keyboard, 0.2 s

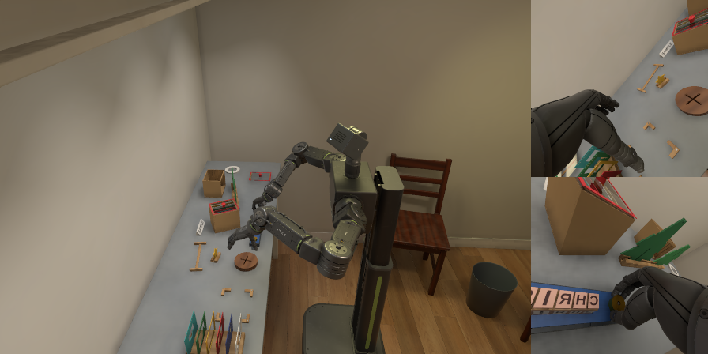R -58 1184 1642, 0 100 0, -79 0 62, 19, tips 8 25 103, 21 54 105, 5 58 105, -8 34 48, -18 34 44. L -101 951 1097, 0 100 0, 96 0 -29, 81, tips 13 10 103, 18 -89 104, 3 -90 105, -11 -90 102, -24 -88 86. Base. Camera 2079, -1 50 86, 100 2 0

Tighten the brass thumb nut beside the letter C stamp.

R> x14 thumb 1 -1 1
